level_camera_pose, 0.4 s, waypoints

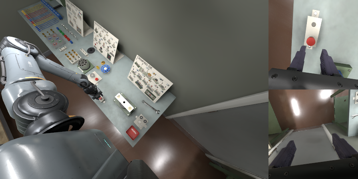R 494 320 -273, 0 100 0, -71 0 71, 94. L -332 825 246, 0 100 0, 71 0 70, 39. Base. Head 45 69. Camera 930, 0 93 36, 100 0 0
R624580182500600500429500571094 L417706311500600500571500570039 B500500500 E500500

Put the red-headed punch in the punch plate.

L414709311500600500571500570039 E499500
